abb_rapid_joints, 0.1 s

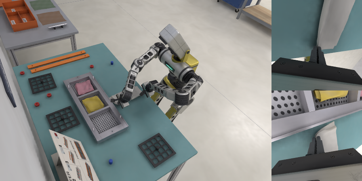R joints 92 -17 -108 32 88 -102 46, 537 -16 28, 0 -46 -89, 1 -89 46, 3. L joints 111 26 -118 126 -87 37 -84, 313 -19 26, 0 -46 -89, 1 -89 46, 3. Torso joints 350. Base. Camera 1074 847 1267, -42 -54 -73, -84 53 9
T_ROB_R: MoveAbsJ [92.2,-16.8,-108.2,32.3,88.4,-102.2,46.4], vmax, fine, tool0;
T_ROB_R: g_MoveTo 3.4;
T_ROB_L: MoveAbsJ [111.2,26.2,-118.3,125.9,-87.4,36.7,-84.0], vmax, fine, tool0;
T_ROB_L: g_MoveTo 2.5;
Set_torso [349.9];
Set_base [0.0,0.0,0.0];

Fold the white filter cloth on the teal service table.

T_ROB_R: MoveAbsJ [91.7,-17.7,-108.4,31.1,88.1,-102.2,46.0], vmax, fine, tool0;
T_ROB_R: g_MoveTo 5.0;
T_ROB_L: MoveAbsJ [110.9,27.0,-118.6,126.1,-87.9,36.3,-84.4], vmax, fine, tool0;
T_ROB_L: g_MoveTo 2.4;
Set_base [0.1,0.0,0.0];
